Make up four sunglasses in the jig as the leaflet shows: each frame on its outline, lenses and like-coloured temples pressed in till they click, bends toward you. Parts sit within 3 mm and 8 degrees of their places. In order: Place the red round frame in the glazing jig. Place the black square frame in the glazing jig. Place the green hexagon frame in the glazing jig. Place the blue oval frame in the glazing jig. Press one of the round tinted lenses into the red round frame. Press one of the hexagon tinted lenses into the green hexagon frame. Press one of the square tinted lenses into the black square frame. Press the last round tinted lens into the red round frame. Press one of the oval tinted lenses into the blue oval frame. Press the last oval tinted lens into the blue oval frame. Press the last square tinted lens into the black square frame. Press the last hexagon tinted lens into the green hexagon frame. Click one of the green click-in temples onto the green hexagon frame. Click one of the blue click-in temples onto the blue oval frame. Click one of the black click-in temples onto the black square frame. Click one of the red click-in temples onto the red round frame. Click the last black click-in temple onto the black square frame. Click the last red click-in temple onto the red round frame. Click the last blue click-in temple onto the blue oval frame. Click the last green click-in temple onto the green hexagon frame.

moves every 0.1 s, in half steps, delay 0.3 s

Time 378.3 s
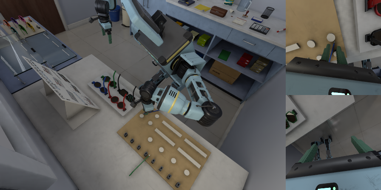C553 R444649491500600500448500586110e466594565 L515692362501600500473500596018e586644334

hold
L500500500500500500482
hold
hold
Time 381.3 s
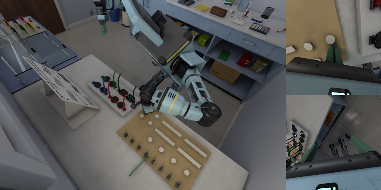C553 R434655517507593464494537593110e473630595 L515696362501600500473500596003e586645334

R505526461491494489500e458562477
R507522452492490491500e454556471
R510518447494488492500e449548460
R512512442497486492500e447540454
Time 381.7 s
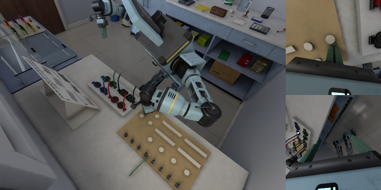C553 R435661512516588455497546589110e467644594 L515695362501600500473500596003e586645334

R514508438499484496500e448528448
R517504436502484499500e449514442
R522502435504484499500e450504440
R524500438507482503500e452498439
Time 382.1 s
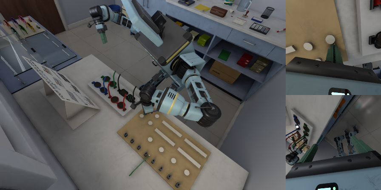C553 R437665500526585454491549587110e456655586 L515695362501600500473500596003e586645334

R525496440508482504500e455490436
R524494443510482508500e458484434
R525492447511484509500e464474435
R525492452512486511500e470468441
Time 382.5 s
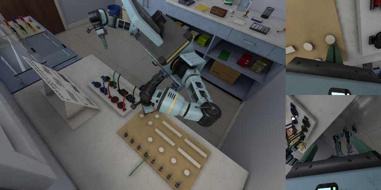C553 R442665486531587462479545587110e445657572 L515696362501600500473500596003e586645334

R524492457512486514500e475462442
R523492463513486516500e480458446
R521492467514490514500e484458448
R519494471513492516500e489456452
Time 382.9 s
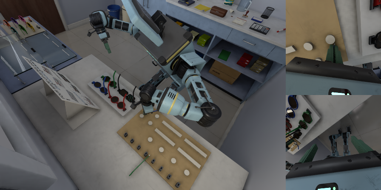C553 R447664475528592474465535587110e437652558 L515696362501600500473500596003e586645334

R517494474513492516500e493456457 L500500500
R514492478513492516500e494458458
R511494483511494517500e500460464
R510496486510496515500e500468471
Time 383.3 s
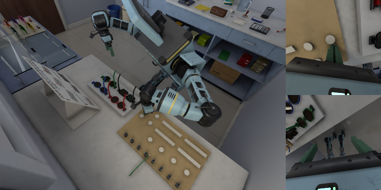C553 R451662468519597484456523587110e433642546 L515696362501600500473500596003e586645334

R508496490508498512500e502472474
R506496491507498510500e504472481
R504498492507498510500e504476481
R503496493506498508500e503480483
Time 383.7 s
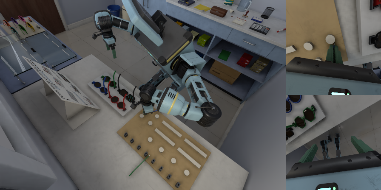C553 R454661464508599494450509586110e433634538 L515695362501600500473500596003e586645334

hold
R500498500501500502500
hold
hold
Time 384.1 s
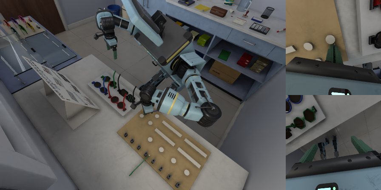C553 R455660462500600499448501586110e433628533 L515695362501600500473500596003e586645334

R499486488498504494460 L500480500
R496470476496510486460 L500460500
R490448461490518478460 L497444502
R488430446487524470473 L490434507499508503500
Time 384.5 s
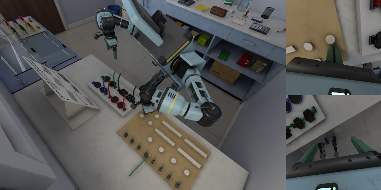C553 R455660463500600500449500586110e434628533 L515695362501600500473500596003e586645334

R487422434487528466500 L471432517495532511500
R492424426487528466500e508478454 L451434528489558517500e462466501
R496434418488526467500 L440434536487574521500
R504446413491522472500 L433432540486580522500
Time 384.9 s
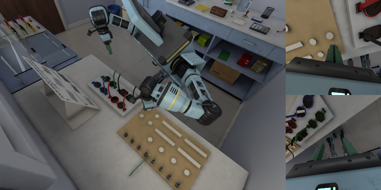C553 R453647452519598491464516592060e434626528 L513682363498600499478500598003e585641334

R510460411494516477500 L430432542483580521500
R512470420495512482500 L430430542477578520500
R510482443497510488500 L434434542475574519500e448464516
R505490465497506492500 L439440541475570519500
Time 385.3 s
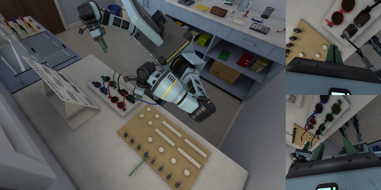C553 R453633434538590479486528595060e436622515 L499667371481598495533512594003e575635335

R502494484 L451458535477556516500
L463478527479546512500
L465488526472552512500
L462492533461560514500
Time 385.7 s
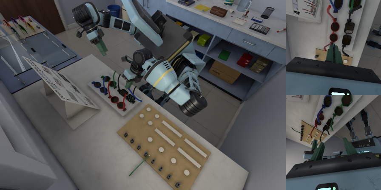C553 R454629423545586475494531595060e439620504 L487654380465593492570532563003e563628338

L458496538455566516500e473490511
L457500541453568517500
L457502541450566515500
L457502541446564512500
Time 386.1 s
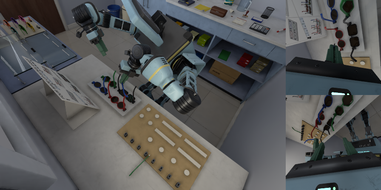C553 R454629423545586474494531595060e439620503 L478651386452587488584549522003e556626340

L457500543443560512500
L458498542440558511500e466484521
R502500499 L458498542437556513500e468480524
L458498542436554512500
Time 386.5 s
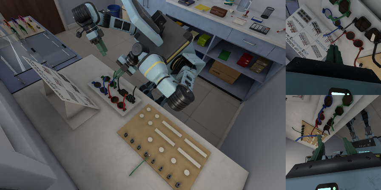C553 R454629423545586474494531595060e439620503 L467651397434574484570552452003e549625343

L458498542432548510500
L459498539429542509500
L462498540432540510500
L467498537441536508500
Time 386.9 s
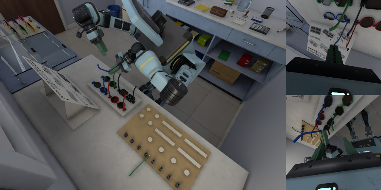C553 R454629423545586474494531595060e439620503 L458650406421559482537522409003e541621348

R500500500 L476500526457524507500
L486498514473514503500
L494500506488508501500e496504501
L498500501
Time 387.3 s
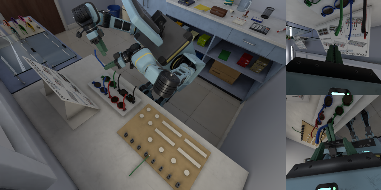C553 R454629423545586474494531595060e439620503 L450650414412544481509477403003e533617355

hold
hold
hold
R489510495500500500466
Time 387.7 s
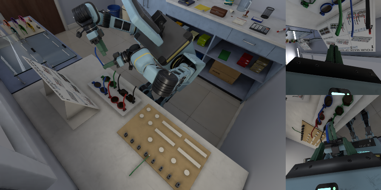C553 R454629423545586474494531595060e439620503 L449650416411541482505469405003e531616357

R478520488501500497500
R469526487
R469526487
R474524491
R478522493e499504496
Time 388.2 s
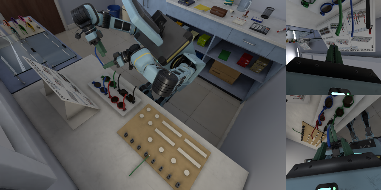C553 R452631422546585474494531595040e439622502 L449650416411541482505469405003e531616357

R483518492500500500500
R487512494
R491508497
hold
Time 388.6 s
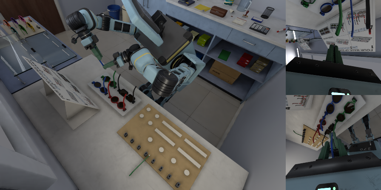C553 R446637419546585475494531595026e438624500 L449650416411541482505469405003e531616357

hold
R503500501500500500474
hold
R500500500
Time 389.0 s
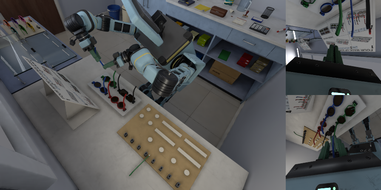C553 R444638418546585475495531595026e438625499 L449650416411541482505469405003e531616357

hold
hold
hold
hold
hold
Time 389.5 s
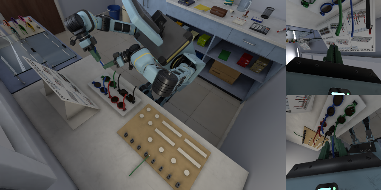C553 R444638418546585475495531595026e438625499 L449650416411541482505469405003e531616357

hold
hold
L500500500498500501523
hold
hold
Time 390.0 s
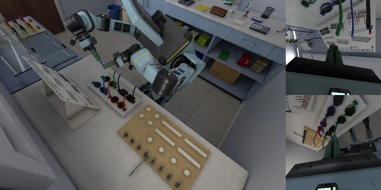C553 R444638418546585474495532595004e438625499 L449650416411541482505469405003e531616357

hold
L510496501
L525488505e508496497
R494496499 L541482504e509508492
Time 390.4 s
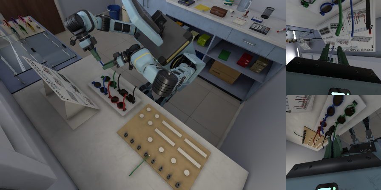C553 R444638418546585474495531595004e438625499 L449650416411541482505468405026e531616357

R481492496500498500500 L549484498e516510484
R466510496502486511500 L543492488e524506479
R456542498504468528500 L522502478
R444572499506452542500 L506508479
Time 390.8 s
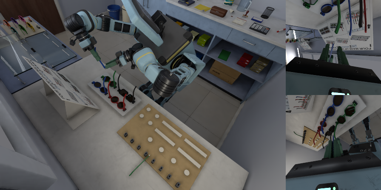C553 R444638418546585475495531595004e439625499 L453648416410541482505468405026e533617355

R432590500509440549500 L501506490
R431594501508438552500
R435590500508440552500e498512497
R451574499507454539500
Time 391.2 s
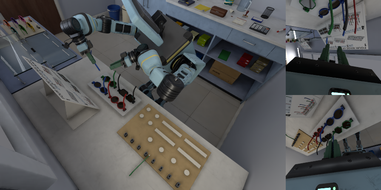C553 R434646418534593486468526591004e441625492 L460647413410541482505468405026e537619351

R474550498502478518500
R490530499499494506500
hold
hold
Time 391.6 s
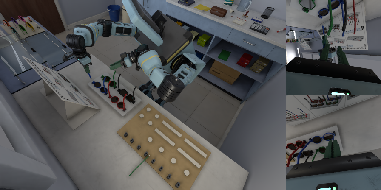C553 R421665418502600500428502570004e442628489 L460648413410541482505468405026e537619351

hold
hold
hold
hold
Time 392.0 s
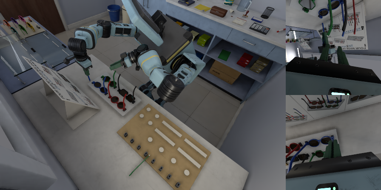C553 R420669418500600500426500568004e441630490 L460648413410541482505468405026e537619351

hold
R512504504
R522508507498500501500
R522506507
R519504507
R511506502
R504506499
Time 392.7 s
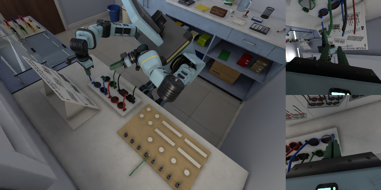C553 R422670418499600499426500568004e439630492 L460648413410541482505468405026e537619351

R500506500
R499506498
R496508498
R496510498
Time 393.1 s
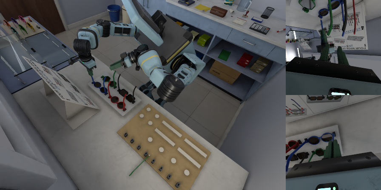C553 R425671419499600499426500568004e439631494 L460648413410541482505468405026e537619351

R499512498
R500516500
R500518500
R501520502
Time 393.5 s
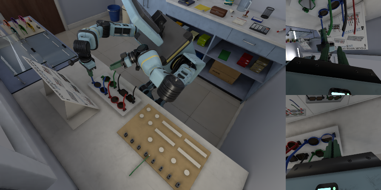C553 R424672419499600499426500568004e438632494 L460648413410541482505468405026e537619351

R501524502500498500500
R500528500
R500528500502500499500
hold
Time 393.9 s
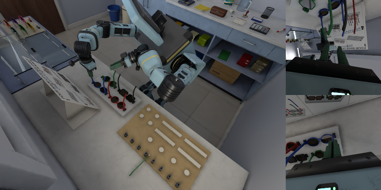C553 R424674419499600499427500568004e438633494 L460647413410541482505468405026e537619351

hold
R500516500 L502502482513494498538
R500506500502500499520 L507504459527486497500
R500504500 L515504432547474495500
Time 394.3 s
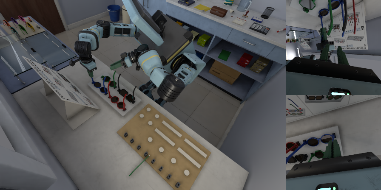C553 R424674419498600498426500568004e438633494 L460647413410541482505468405026e537619351

R502498503 L523504412563466494500
R514492514 L528506405569462495500
R524488529e490486536 L528508402568458493500e587536461
R531478554 L528508402567454492500
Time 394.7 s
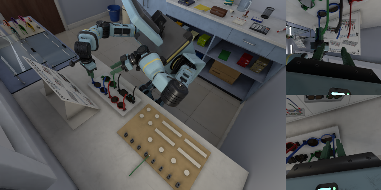C553 R424675419499600499426500568024e438633494 L462648404414547481515488402059e544623346

R531468575 L528506405565452493500
R502460575 L527512415558454493500
R470458563 L528516423552454492500
R464468543 L531522424552448492500
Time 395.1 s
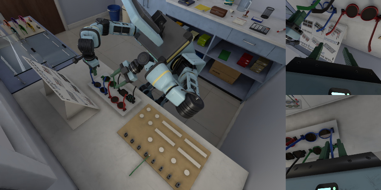C553 R429672426498600499426500568024e436631502 L468649383423561483546535418064e562632337

R475480524 L535528423551442490500e541510497
R488492511 L540530423551438490500
L541530424551438490500
L539534426551438490500
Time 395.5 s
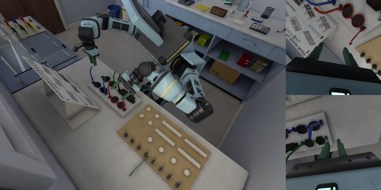C553 R426664439498600498426500568024e434628514 L474653364433572484572558462064e574637334

L539532426548436489500
R500500500 L541532424543432488500
L541532424537428487500
L541530424534428487500
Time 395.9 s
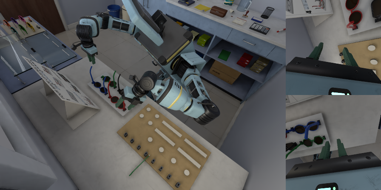C553 R424663441499600499426500568024e434628515 L483660348446583487580555523064e582640334

Re500502500 L541530424534428487500e507500500
L541532424533426485500e503500501
L541530424532426486500e499504498
L539530426526426485500e492502498
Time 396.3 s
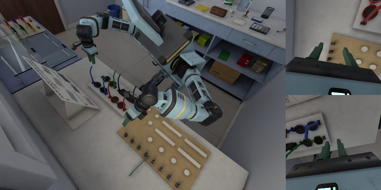C553 R424663441499600499426500568024e434628515 L491666333459591489561536570064e586643334

L541530424519422482500e487502499
L541530424514422481500e479500497
L539528426513424479500e476498499
L538526431512428482500
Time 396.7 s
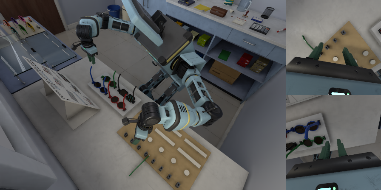C553 R424663441499600499426500568024e434628515 L501674314477597495507507599064e586643334

L532522440509436484500
L523516458507454488500
L512510475504472492500
L507506488501488497500
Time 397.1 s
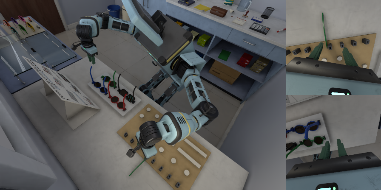C553 R424663441499600499426500568024e434628515 L510680298494600497451499587064e580643334

L502502496
hold
hold
hold
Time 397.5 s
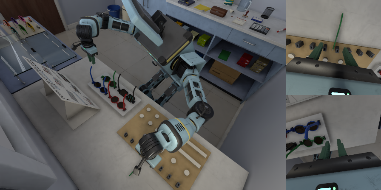C553 R424663441499600499426500568024e434628515 L514683291500600501431500572064e576643334

L495518503500500500462
L492536506500502500500
L491544504
L493544504
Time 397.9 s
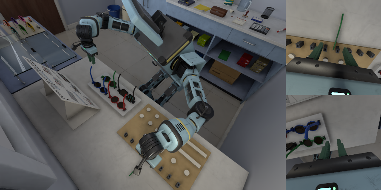C553 R424663441499600499426500568024e434628515 L514683291500600500431500572064e576643334

L497536502
L500526500
L500514500
hold
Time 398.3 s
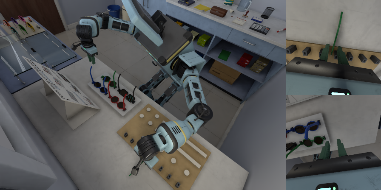C553 R424663441499600499426500568024e434628515 L512693292500600500432500573026e576646333

hold
L500500500500500500474
hold
hold
hold
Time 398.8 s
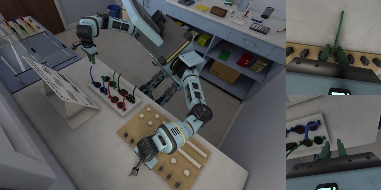C553 R424663441499600499426500568024e434628515 L512695292500600500432500573026e577648333

hold
hold
R507496496497486499536e501496502 L500482500
R517492489494470502500e501494502 L498462501
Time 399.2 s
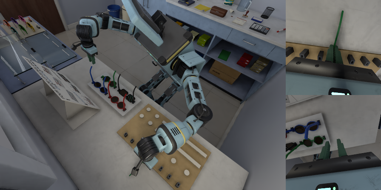C553 R424663441499600499426500568024e434628515 L512695292500600500432500573003e577648333

R528484481491448504500e501496502 L496446505
R537478473488430503500e501502497 L493440512502504499500
R542478469485422503500e500502493 L483452533508526502500
R543478471484420506500e500500493 L472466555515550504500
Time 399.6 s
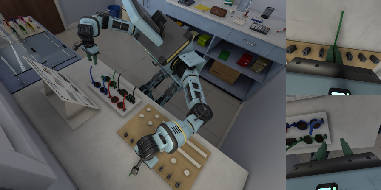C553 R427662439498600495416501555052e434628515 L512690292500600500432500573003e576646333

R543476471484420508500 L460472577521566506500
R542476469483420511500 L453474592523574506500
R542476469484420516500 L451476595524576510500
R542476469482422517500 L452476597525576512500e465492505
